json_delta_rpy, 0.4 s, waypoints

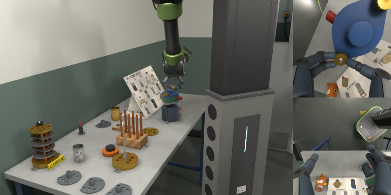R 437 -316 252, 0 0 -100, -77 64 0, 120, tips 0 -69 145, 12 68 147, -12 68 146. L 514 -3 179, 0 0 -100, 29 96 0, 19, tips 0 16 128, 12 -22 130, -12 -18 131. Base. Camera -955 685 646, 90 -31 -30, -34 -94 -3

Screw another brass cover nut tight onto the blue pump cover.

{"right": {"position": {"x": -0.4, "y": 0.3, "z": 0.2}, "thumb": {"thumb_x": 0.0, "thumb_y": 0.1, "thumb_z": 0.1}, "index": {"index_x": 0.0, "index_y": -0.3, "index_z": 0.1}}, "left": {"position": {"x": -0.6, "y": 0.4, "z": 0.2}, "rotation": {"roll": 0.4, "pitch": 0.0, "yaw": -12.9}, "grip": 0.03, "thumb": {"thumb_x": 0.0, "thumb_y": -17.9, "thumb_z": -13.1}, "index": {"index_x": 0.0, "index_y": 16.9, "index_z": -8.5}, "middle": {"middle_x": 0.0, "middle_y": 18.5, "middle_z": -10.0}}, "base": {"forward": 0.0, "left": -0.1, "turn_left": 0.0}}
